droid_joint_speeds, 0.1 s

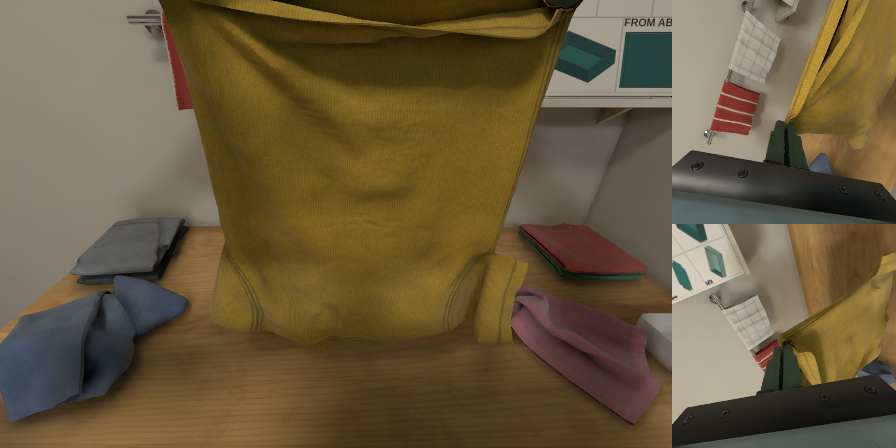R joints 151 39 -56 105 -104 97 154, 518 -168 481, 84 22 -50, -53 12 -84, 2. L joints 156 35 -63 102 77 -93 -21, 521 128 486, 84 -23 -50, -53 -13 -84, 3. Torso joints 304. Base. Head 0 28. Camera 236 1 433, 88 0 -47, 0 -100 0

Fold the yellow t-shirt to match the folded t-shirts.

[-0.01, 0.00, 0.00, -0.01, 0.00, -0.01, -0.01, 0.99, -0.01, 0.00, 0.00, -0.01, 0.00, 0.01, -0.01, 0.99, 0.000, -0.228, 0.007, 0.00, 0.00, 0.00]
